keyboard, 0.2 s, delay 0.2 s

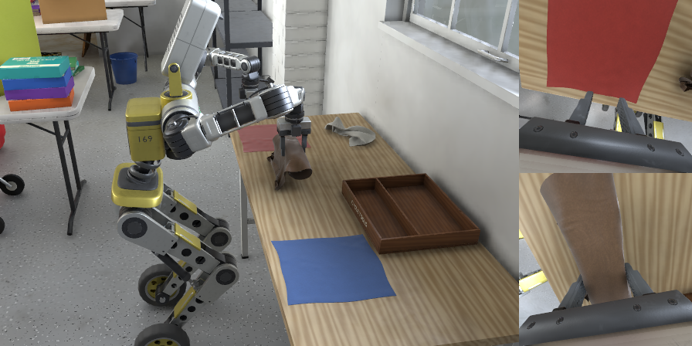R 116 778 1642, 0 100 0, 99 0 16, 63. L -38 754 1930, 0 100 0, 16 0 -99, 44. Base. Camera 866, 0 47 89, 100 0 0

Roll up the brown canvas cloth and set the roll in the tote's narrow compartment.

R> d11 r16 s10 x10
